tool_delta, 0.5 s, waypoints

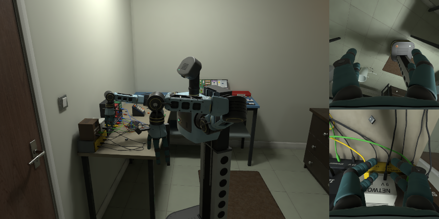R -418 649 1627, -6 100 0, -2 0 -100, 28, tips 19 -22 131, 19 22 131, -19 22 131, -19 -22 131. L -35 471 855, 0 100 0, -34 0 94, 112, tips 19 66 131, 19 -66 131, -19 -66 131, -19 66 131. Base. Camera 1600, 0 31 95, 100 1 0

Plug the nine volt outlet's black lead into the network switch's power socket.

R604454507505526428501t500501500i500500500m500500500r500501500 L500500500500500500500 B500500500
